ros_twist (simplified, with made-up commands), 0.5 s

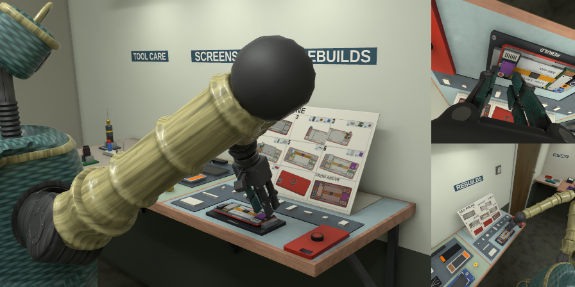R 594 -241 56, 42 3 -91, -7 100 0, 29. Camera -222 -1063 494, 61 76 -23, 77 -63 -4

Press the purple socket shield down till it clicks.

twist: {linear: {x: 0.001, y: -0.001, z: 0.000}, angular: {x: 0.00, y: 0.00, z: 0.00}}
gripper: {position: 0.008}
